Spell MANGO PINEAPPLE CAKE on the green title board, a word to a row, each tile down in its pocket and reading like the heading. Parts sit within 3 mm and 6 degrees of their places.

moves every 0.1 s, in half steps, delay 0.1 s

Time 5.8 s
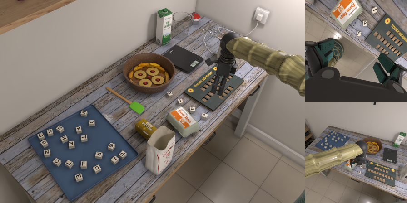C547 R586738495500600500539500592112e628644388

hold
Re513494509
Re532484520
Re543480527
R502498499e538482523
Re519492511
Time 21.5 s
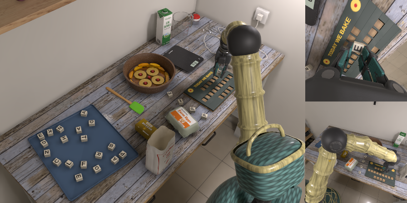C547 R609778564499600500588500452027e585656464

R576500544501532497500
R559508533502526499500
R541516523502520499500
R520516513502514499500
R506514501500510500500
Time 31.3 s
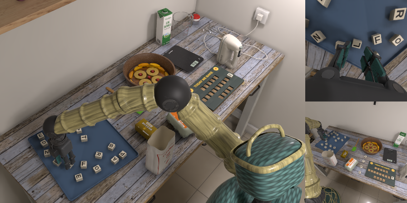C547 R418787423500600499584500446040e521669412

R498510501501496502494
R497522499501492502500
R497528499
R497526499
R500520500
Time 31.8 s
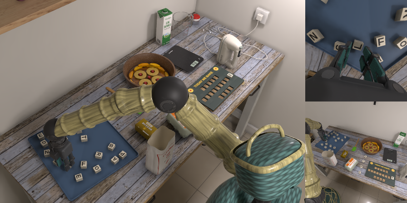C547 R417792423500600500586500449034e519671413

R502516499
R502510499
R500506500
hold
R500500500500500500466
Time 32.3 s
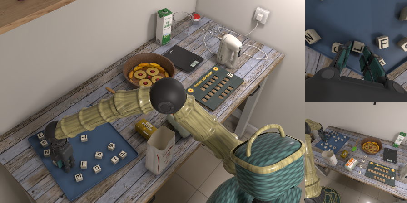C547 R417795423499600500586500449034e518672413

hold
hold
hold
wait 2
R502476499
R504452502e519480504
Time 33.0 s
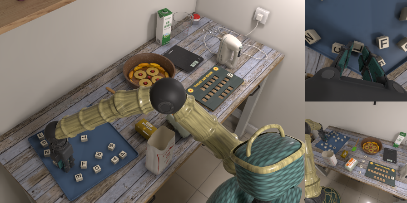C547 R417795423500600500586500449027e519672412

R518436517e532470513
R534436538e544462520
R555450560499502498500e553460530
R570468571e558462539
R575484575500502500500e558466541
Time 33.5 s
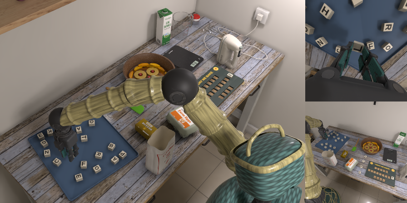C547 R426780433499600500586500448027e532662419

R576492577502502499500e555470541
R578496576501502497500e555474541
R580498577501504497500e554478539
R580498577e557478540
R579500575500502500500e555480538
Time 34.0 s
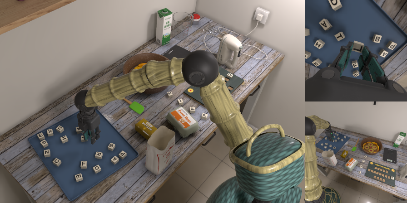C547 R448778454500600500584500446027e547654431

R580500572500502500500e557482537
R582500571e557484537
R583498573502504499500e558486534
R582498571e558488534
R583498570e559490533
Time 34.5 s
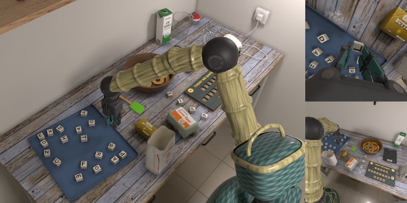C547 R470778474499600500583501444027e564650441

R585500569501502497500e558492531
R585500569e560494530
R585500569502504499500e561494528
R586498566e562496526
R587498565
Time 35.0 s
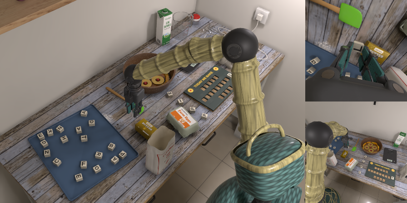C547 R494779493499600500582500442027e582649450

R587498565500502500500
R587500565499504498500e561500525
R587498565e560502523
R588498562502502499500e562504519
R590498561502502499500e563504516
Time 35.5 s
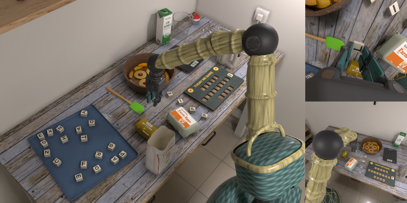C547 R518778511499600499581500441027e600649457

R591498560502504499500e560506516
R591500560e560506516
R590500558502502499500e559508514
R592498557501502497500e558510513
R592498557501502497500e540504500
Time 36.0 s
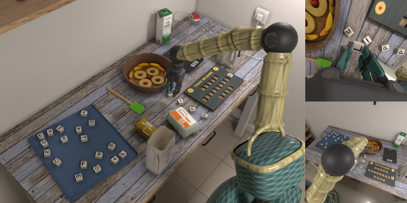C547 R543779527499600499579501439027e618652462

R592498557502504499500e509492485
R593498556e490486480
R592496555502502499500e489490486
R595498555502502499500e493496493
R597498554e499500498
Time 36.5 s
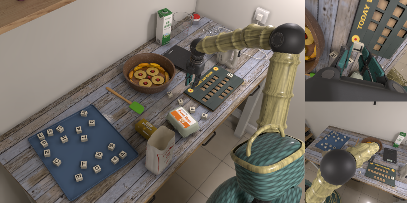C547 R569778543499600500578501437027e620650459

R595498551501502497500e503502505
R595498551501504497500e505506508
R596500550e505508511
R596500550502502499500e489506512
R595500548502504499500e469506515
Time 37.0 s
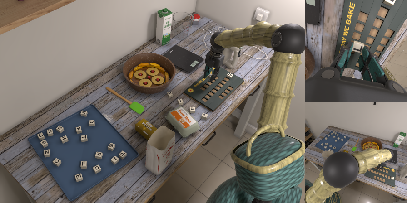C547 R596779557499600499576500435027e622652462

R589506542e455510519
R579512537502502499500e451514524
R559522529e455516527
R537528517e464518526
R516524506501502497500e470514517
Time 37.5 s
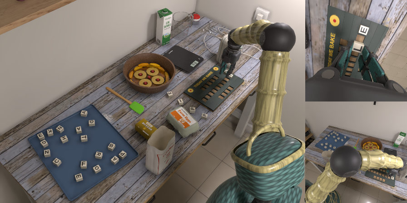C547 R616783567499600500575500434027e612656469

R504516500e473508510
R498508497e475504506
R498504497e479502504
R499502498e489502502
Re497502502
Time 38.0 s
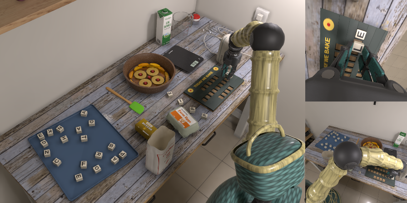C547 R618786567500600500574500433027e606657470

hold
hold
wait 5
R499504498
R499512498
R499518498
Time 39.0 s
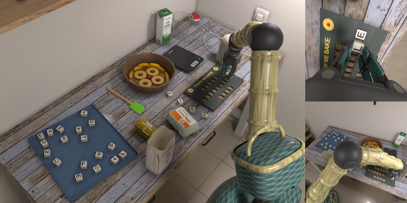C547 R618787567500600500574500433027e606658471

R499518498
R499516498
R499514498
R499512498
R500510500
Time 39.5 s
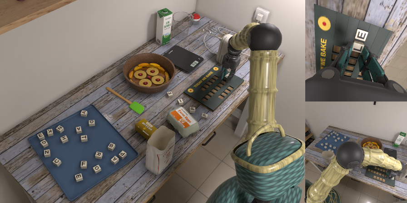C547 R618792567500600500574500433027e606660473

R500506500
R499504498
hold
hold
R499500498498500501510
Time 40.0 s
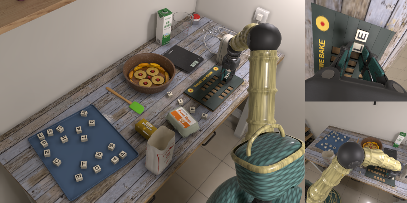C547 R618793567501600500574500433027e606660474

R499500498499500503509
hold
hold
R499486498502500499504
R500466496
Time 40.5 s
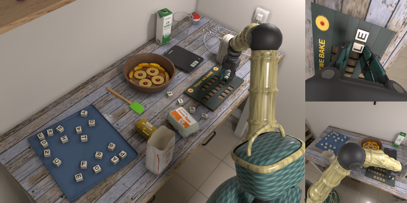C547 R618793567499600500574500433036e607660473

R489452476e468476466
R472452449500496500500e445466448
R457464426499492498500
R451478413499490498500e452464433
R452488407498488501500e446468435
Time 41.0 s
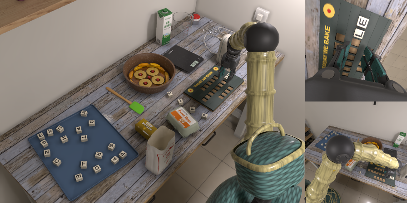C547 R611783555500600501577500436040e596651459

R451498410498488501500e456470436
R450502411499488498500e468472435
R451498410499488498500e452478433
R450496408498488501500e451480432
R449498409498488501500
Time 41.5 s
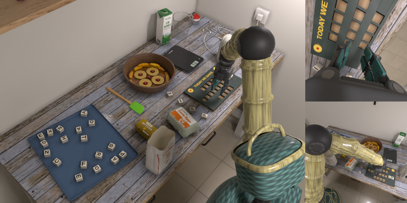C547 R597783530500600501584500445040e583643440

R450500411498488501500e462484427
R451500410498486501500e451490424
R448500412498486501500
R453502416498488501500e462492430
R464508430498490501500e456500443
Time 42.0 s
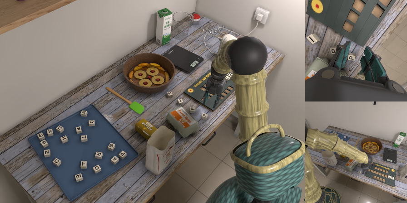C547 R583783506500600501590500456040e572640419

R470518450500490500500
R482522471
R495520489498496501500
R499514498
R498508501
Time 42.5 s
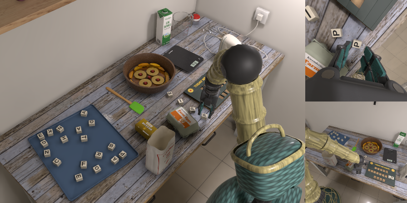C547 R578787497500600500592500462040e569641417

hold
hold
R499512498500496500500
R498524497500494500500
R498530497
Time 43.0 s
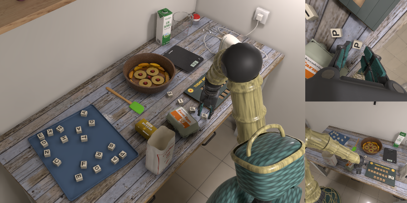C547 R578790497500600500593500464040e570641419

R499528498500498500500
R499522498
R499516498
R501510497
R502504499
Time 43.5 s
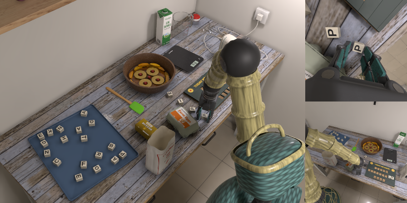C547 R578796496500600500594500465040e570642425

R500500500
hold
R500500500500500500460
hold
hold
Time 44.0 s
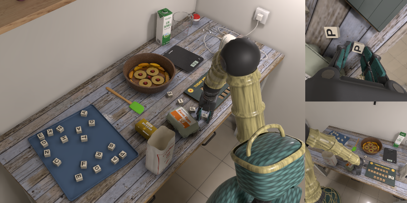C547 R578797497500600500594500465027e570642425

hold
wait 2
R499476498
R501452502
R510436520500502500500
R524438544500506500500
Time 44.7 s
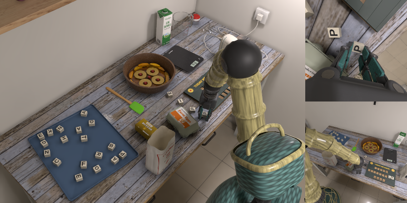C547 R578790497500600500594500465027e571640419

R534454568499510498500
R542472580499512498500
R544486583500514500500e502516563
R545494585500514500500
R545496585502512499500
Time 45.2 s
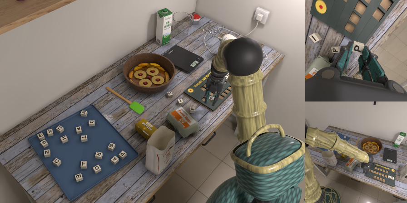C547 R589780516499600499589500455027e572643431

R545498585502512499500
R544500583502514499500
R544500583502514499500
R544500583502514499500
R544500583502514499500
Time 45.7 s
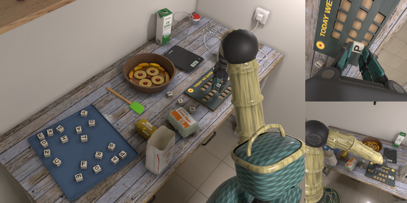C547 R601780540500600499583500444027e576650450

R543502582503512501500
R541506578503512501500
R532514560502512499500
R519522537500508500500
R508522516502506499500
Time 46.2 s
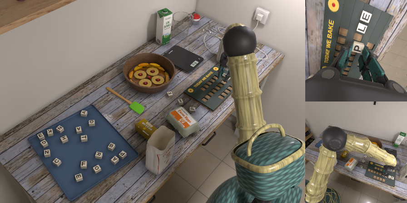C547 R612783560500600499576500435027e581658466

R503516505
R499508498
R498504497
hold
hold
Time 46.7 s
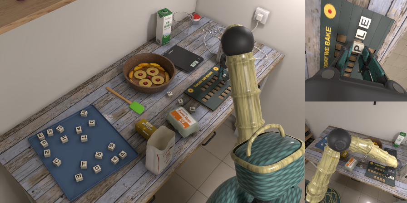C547 R612786561500600500575500433027e581659467

hold
R499506498500502500500
R499516498500504500500
R499520498500504500500
R500520500
R499518498
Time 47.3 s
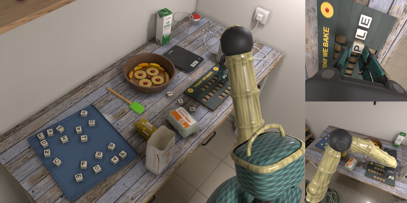C547 R612790561500600500573500432027e580661469

R501518497
R502516499e497508509
R500512500
R499508498
R499504498
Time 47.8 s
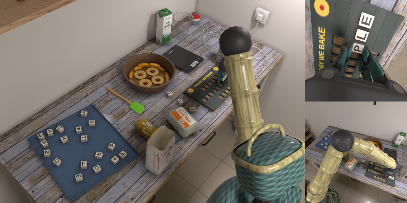C547 R612794561500600500573500432027e580663471

hold
hold
R501502497500500500510
R501502497500500500509
hold
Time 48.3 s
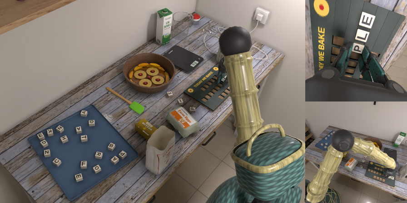C547 R612794561500600500573500432037e580663471

hold
R499490498500500500504
R498468497
R485450481500498500500
R462450456500492500500
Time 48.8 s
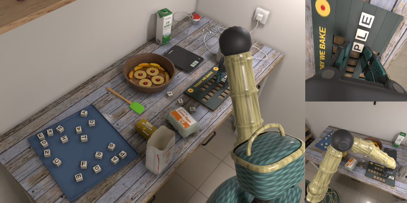C547 R612790560500600500573500432040e579660467

R443462434500482500500
R434478424500476500500
R431490419498472501500
R428496418498470501500
R428498418500470500500e482472431
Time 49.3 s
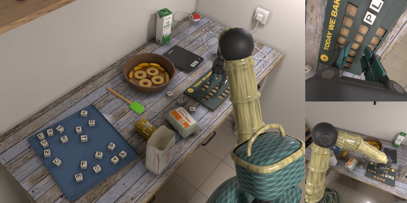C547 R595783542500600500585500448040e574650448

R428498418500470500500e480476432
R427498416498470501500
R428500418498470501500
R432500420498470501500
R436500427498470501500
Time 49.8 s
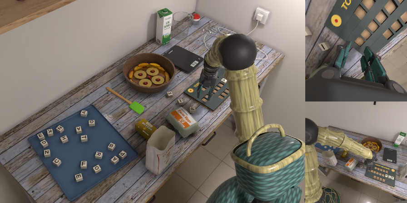C547 R576783519500600501597500474040e570643429

R447506439498474501500
R461516454498478501500
R477518475498484501500
R491518489498490501500
R497512499500494500500
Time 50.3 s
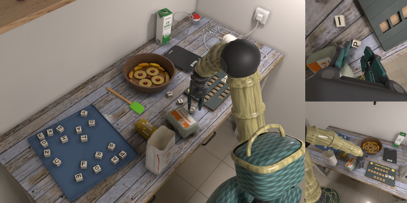C547 R565787507500600500600500494040e570642424

R498508501
hold
hold
hold
R499510498500502500500
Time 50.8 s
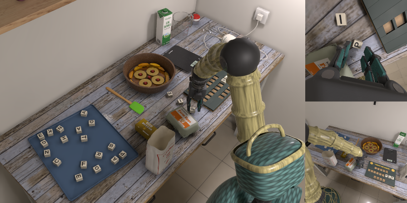C547 R565788507500600500600500496040e570642425

R498522497500504500500
R498528497500504500500
R499528498
R501522497
R502516499
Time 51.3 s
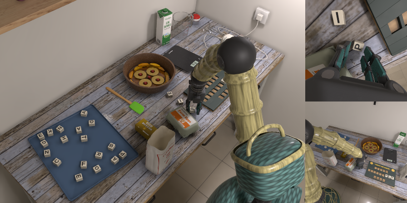C547 R564795507500600500600500494040e569644430

R500510500
hold
R499502498
R501500497500500500460
hold
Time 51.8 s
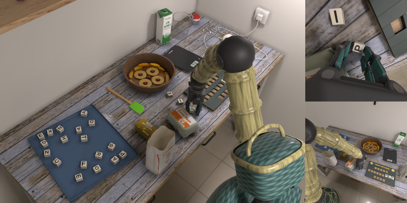C547 R564796506500600500600500494040e568645431

hold
hold
hold
hold
hold
hold
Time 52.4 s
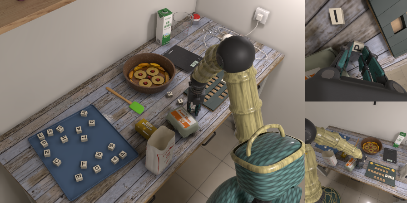C547 R564796506500600500600500494027e569645431

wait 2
R500476500
R502452503
R516438518500506500500
R535440539500512500500e509494485
R551458560500520500500e508502512
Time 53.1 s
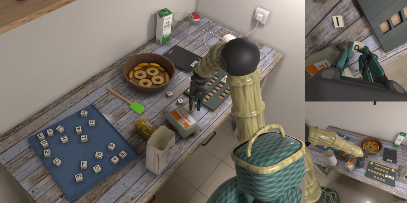C547 R568785511500600500599500489027e571642426

R559474569500526500500e506508534
R563486571500528500500e504514550
R564494573500528500500
R564500573502528499500
R567500574502528499500
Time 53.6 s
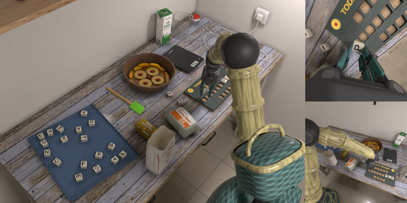C547 R585781530499600500593501464027e573646439

R566500572502526499500
R564500573502528499500
R563502571501528497500
R558504567502526499500
R544512550500522500500
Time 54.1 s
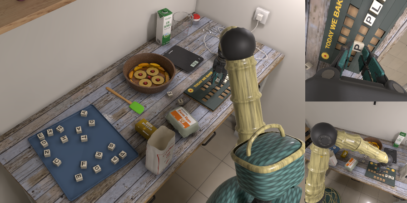C547 R603781550500600500581500442027e577653456

R531520533500518500500
R514520515502512499500
R503514505502508499500
R499508498
R499504498
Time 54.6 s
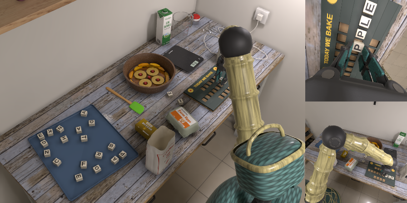C547 R607786555500600500574500433027e577657462

hold
hold
hold
R499512498
R499524498
R499526498
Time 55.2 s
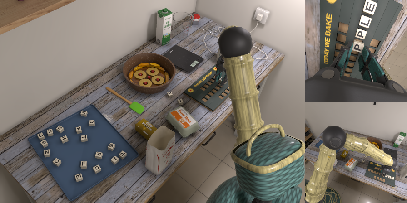C547 R607788555500600500575500433027e577658464

R499520498
R499514498
R499510498
R499508498
R499504498
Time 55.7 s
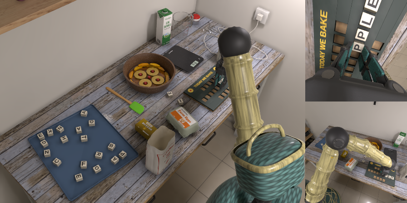C547 R607793555500600500575500433027e577659466

hold
hold
R499502498500502500510
R499502498500502500509
hold
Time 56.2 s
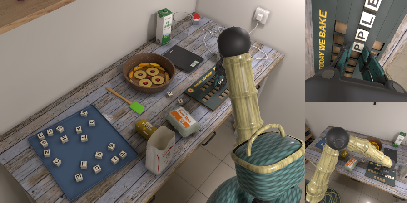C547 R606793555500600500574500433037e577660466

hold
R499486498
R496464498e493488481
R476452492500492500500e484482468
R443454482500480500500e477480458
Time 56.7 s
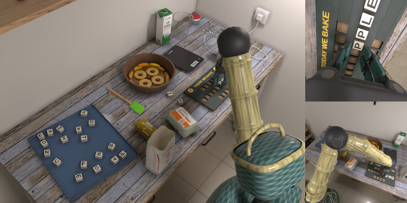C547 R604788554500600500576500434036e576657462

R418468472500472500500e474480452
R404484469500466500500e473484455
R397494469500462500500e475488461
R397498469500462500500e476490466
R396498467498462501500e478490469
